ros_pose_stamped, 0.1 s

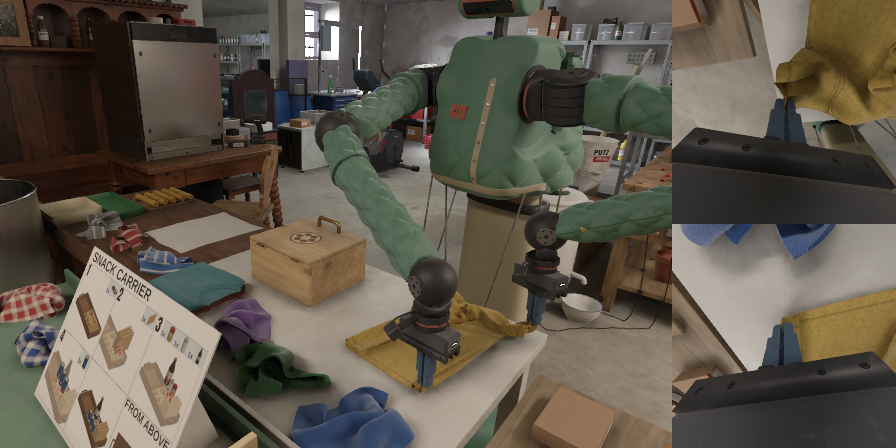R 728 365 36, 0 3 -100, 4 -100 -3, 3. L 406 409 71, 2 6 -100, -23 -97 -6, 3. Camera 1325 798 616, -60 -72 -35, -77 63 2
right_pose: {position: {x: 0.7282, y: 0.3649, z: 0.0356}, orientation: {x: -1.000, y: -0.021, z: -0.001, w: 0.016}}
right_gripper: {position: 0.0028}
left_pose: {position: {x: 0.4059, y: 0.4094, z: 0.0705}, orientation: {x: -0.993, y: 0.117, z: -0.006, w: 0.031}}
left_gripper: {position: 0.0032}

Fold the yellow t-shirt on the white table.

right_pose: {position: {x: 0.7285, y: 0.3614, z: 0.0426}, orientation: {x: -0.999, y: -0.021, z: 0.001, w: 0.028}}
right_gripper: {position: 0.0000}
left_pose: {position: {x: 0.4061, y: 0.3962, z: 0.0930}, orientation: {x: -0.994, y: 0.095, z: -0.006, w: 0.056}}
left_gripper: {position: 0.0000}
